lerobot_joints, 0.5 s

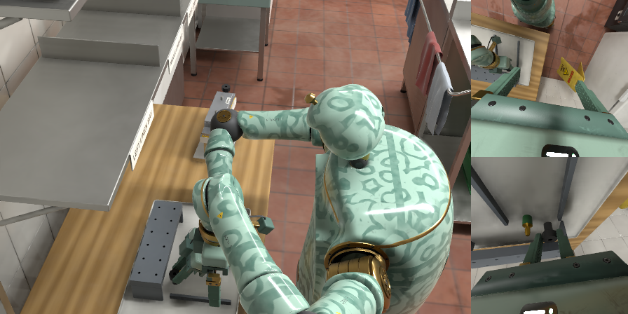R joints 89 11 -107 109 68 -91 125, 457 30 69, 55 13 -82, -22 98 1, 29. L joints 158 53 -120 126 165 -108 98, 323 231 352, 0 0 -100, 0 100 0, 110. Torso joints 351. Base. Camera 233 870 1221, 7 -75 -66, -99 -11 2
{"right_j1.pos": 88.9, "right_j2.pos": 10.8, "right_j3.pos": -107.4, "right_j4.pos": 109.0, "right_j5.pos": 68.2, "right_j6.pos": -91.3, "right_j7.pos": 124.9, "right_grip.pos": 26, "left_j1.pos": 157.7, "left_j2.pos": 53.1, "left_j3.pos": -120.3, "left_j4.pos": 126.2, "left_j5.pos": 164.6, "left_j6.pos": -108.5, "left_j7.pos": 97.8, "left_grip.pos": 100, "t1.pos": 351.4, "forward.pos": 0.0, "left.pos": 0.0, "turn_left.pos": 0.0}

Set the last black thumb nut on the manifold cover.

{"right_j1.pos": 99.4, "right_j2.pos": 24.4, "right_j3.pos": -104.9, "right_j4.pos": 126.2, "right_j5.pos": 78.6, "right_j6.pos": -96.4, "right_j7.pos": 127.7, "right_grip.pos": 14, "left_j1.pos": 157.8, "left_j2.pos": 53.0, "left_j3.pos": -120.3, "left_j4.pos": 126.2, "left_j5.pos": 164.6, "left_j6.pos": -108.5, "left_j7.pos": 97.9, "left_grip.pos": 100, "t1.pos": 351.2, "forward.pos": -0.1, "left.pos": -0.2, "turn_left.pos": 0.0}
